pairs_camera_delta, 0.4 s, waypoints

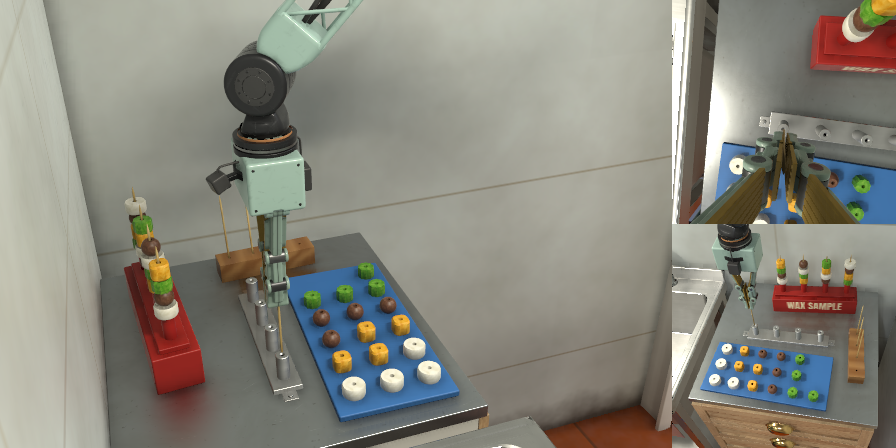R -93 104 1130, 2 89 46, -30 -44 85, 2. Camera 1689, -3 -88 -47

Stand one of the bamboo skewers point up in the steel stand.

position x=+1 y=+28 z=+14 rotation rx=+0.1 ry=-0.1 rz=+0.1 grip=-2
